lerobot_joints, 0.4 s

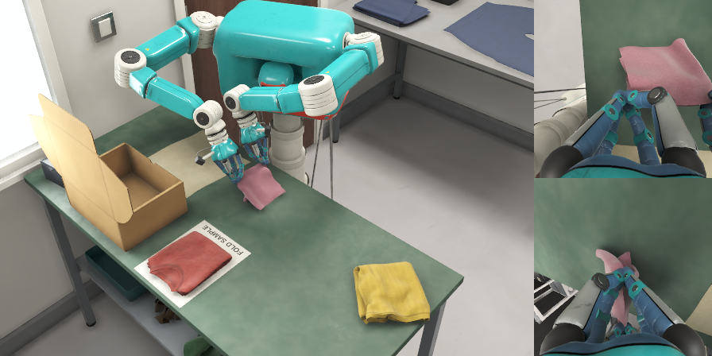R joints 85 42 -87 109 -105 49 73, 438 -18 78, 19 43 -88, -92 -23 -31, 0, tips 0 -4 124, 5 0 127, 0 9 124, -6 0 123. L joints 99 12 -92 103 -92 98 127, 335 35 80, 20 43 -88, 92 23 31, 1, tips 0 8 120, 3 0 127, 0 -6 128, -4 0 124. Torso joints 411. Base. Camera 1713 574 1257, -71 -27 -64, -34 94 -3
{"right_j1.pos": 85.3, "right_j2.pos": 41.8, "right_j3.pos": -87.1, "right_j4.pos": 109.2, "right_j5.pos": -105.4, "right_j6.pos": 49.0, "right_j7.pos": 72.7, "right_grip.pos": 0, "right_thumb_x.pos": 0.0, "right_thumb_y.pos": -3.6, "right_thumb_z.pos": 124.4, "right_index_x.pos": 4.8, "right_index_y.pos": 0.0, "right_index_z.pos": 127.3, "right_middle_x.pos": 0.0, "right_middle_y.pos": 9.5, "right_middle_z.pos": 124.0, "right_ring_x.pos": -6.2, "right_ring_y.pos": 0.0, "right_ring_z.pos": 123.4, "left_j1.pos": 98.7, "left_j2.pos": 12.4, "left_j3.pos": -91.7, "left_j4.pos": 103.1, "left_j5.pos": -92.2, "left_j6.pos": 98.0, "left_j7.pos": 127.0, "left_grip.pos": 1, "left_thumb_x.pos": 0.0, "left_thumb_y.pos": 8.5, "left_thumb_z.pos": 119.7, "left_index_x.pos": 3.3, "left_index_y.pos": 0.0, "left_index_z.pos": 126.7, "left_middle_x.pos": 0.0, "left_middle_y.pos": -5.7, "left_middle_z.pos": 127.7, "left_ring_x.pos": -3.8, "left_ring_y.pos": 0.0, "left_ring_z.pos": 124.2, "t1.pos": 411.4, "forward.pos": 0.0, "left.pos": 0.0, "turn_left.pos": 0.0}

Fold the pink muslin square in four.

{"right_j1.pos": 83.2, "right_j2.pos": 45.6, "right_j3.pos": -89.0, "right_j4.pos": 114.0, "right_j5.pos": -108.5, "right_j6.pos": 49.0, "right_j7.pos": 73.9, "right_grip.pos": 0, "right_thumb_x.pos": 0.0, "right_thumb_y.pos": 29.9, "right_thumb_z.pos": 92.2, "right_index_x.pos": -46.2, "right_index_y.pos": 0.0, "right_index_z.pos": 72.3, "right_middle_x.pos": 0.0, "right_middle_y.pos": -34.5, "right_middle_z.pos": 78.2, "right_ring_x.pos": 34.7, "right_ring_y.pos": 0.0, "right_ring_z.pos": 78.5, "left_j1.pos": 97.4, "left_j2.pos": 6.7, "left_j3.pos": -91.8, "left_j4.pos": 99.0, "left_j5.pos": -93.1, "left_j6.pos": 96.5, "left_j7.pos": 128.7, "left_grip.pos": 0, "left_thumb_x.pos": 0.0, "left_thumb_y.pos": -16.5, "left_thumb_z.pos": 99.7, "left_index_x.pos": -46.9, "left_index_y.pos": 0.0, "left_index_z.pos": 72.3, "left_middle_x.pos": 0.0, "left_middle_y.pos": 46.6, "left_middle_z.pos": 72.2, "left_ring_x.pos": 36.6, "left_ring_y.pos": 0.0, "left_ring_z.pos": 76.2, "t1.pos": 411.4, "forward.pos": 0.1, "left.pos": 0.0, "turn_left.pos": 0.0}
